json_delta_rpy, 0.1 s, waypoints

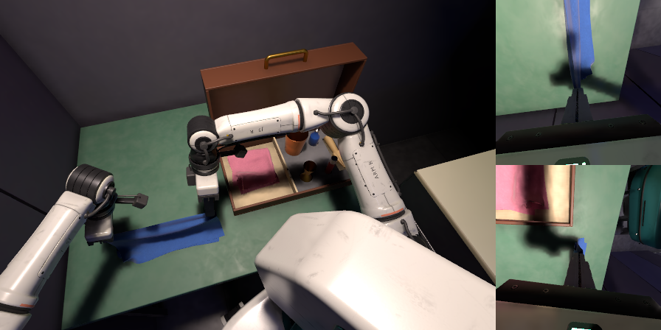R 399 33 929, -19 19 -96, -89 38 25, 2. L 487 290 929, 9 31 -95, -95 30 1, 2. Base. Camera 123 88 1584, 44 -29 -85, -56 -83 -1

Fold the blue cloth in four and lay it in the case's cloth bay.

{"right": {"position": {"x": 18.1, "y": -7.5, "z": -15.6}, "rotation": {"roll": -0.6, "pitch": 0.2, "yaw": -0.5}, "grip": 0.00}, "left": {"position": {"x": 19.0, "y": -4.7, "z": -15.5}, "rotation": {"roll": -0.2, "pitch": 1.6, "yaw": -0.4}, "grip": 0.00}}
